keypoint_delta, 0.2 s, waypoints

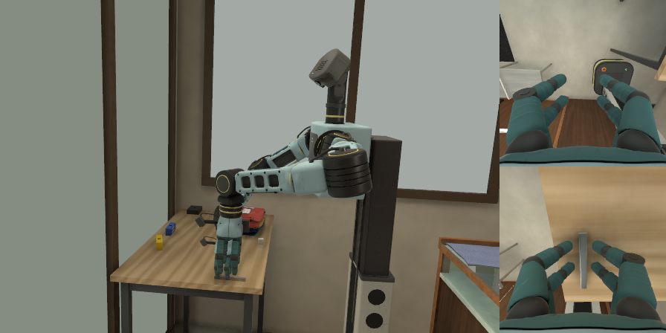R -73 624 1354, 0 100 0, 12 0 99, 26, tips 18 -21 131, 19 21 131, -19 21 131, -19 -21 131. L -39 419 962, -1 100 0, 6 0 100, 45, tips 18 30 131, 19 -31 131, -19 -31 131, -19 31 131. Base. Camera 1450, 1 16 99, 100 -4 0

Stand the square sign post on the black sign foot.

R501506500498501496499501505t500500500i500501500m500501500r500499500 L500500500500500496500500505t500500500i500500500m500500500r500500500 B500500500
